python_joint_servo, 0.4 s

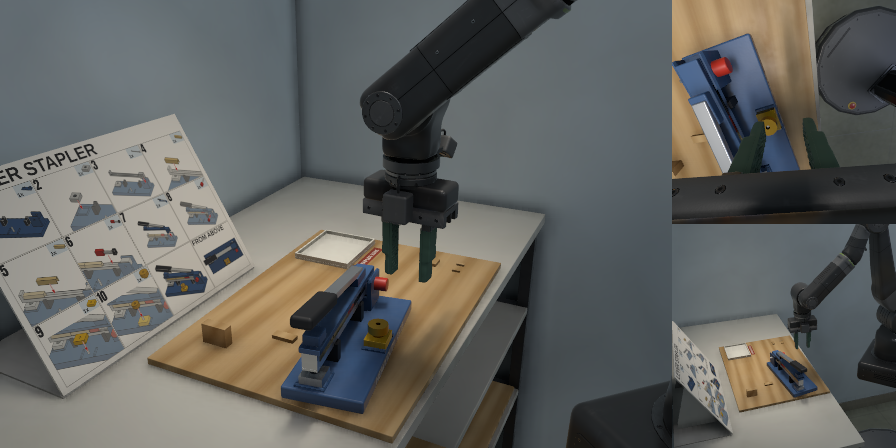R joints -46 27 104 0 49 96, 375 235 976, 0 0 -100, -76 -64 0, 38. Torso joints 489. Base. Camera -324 558 1349, 88 -28 -38, -31 -95 -1
arm.servo_j([-0.806, 0.470, 1.823, 0.001, 0.851, 1.676])
arm.gripper.move(0.038)
torso.move(0.489)
base.move(0.000, 0.000, 0.000)

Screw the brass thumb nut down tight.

arm.servo_j([-0.774, 0.422, 1.840, -0.002, 0.882, 1.056])
